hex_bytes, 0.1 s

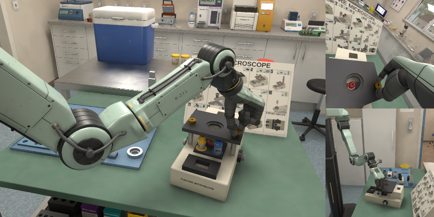R 233 393 657, 1 100 1, 90 -2 44, 6, tips 11 39 149, 24 74 150, 8 54 84, -14 49 75. Camera 561, 1 45 89, 100 -3 0

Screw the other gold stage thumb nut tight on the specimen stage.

800800800800800800FFF7F279D8117F185F817800800800800800800
